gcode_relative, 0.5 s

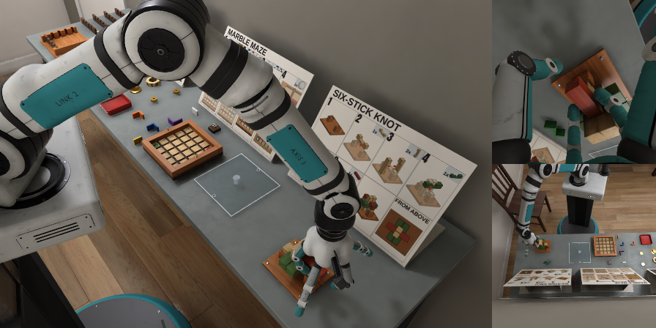R 567 -279 78, 0 -4 -100, -24 97 -4, 60, tips 0 -36 146, 113 -37 129, 22 30 147, -24 34 147, -113 -36 129. Base. Camera 210 -630 862, 31 66 -69, 91 -42 0

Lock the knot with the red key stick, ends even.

G91 G1 X4.7 Y-13.9 Z8.5 A16.1 B3.6 C0.2 S82.8
M100 (thumb) 0.0 -14.1 0.0
M100 (middle) 7.5 10.8 0.0
M100 (ring) -6.9 9.3 0.0
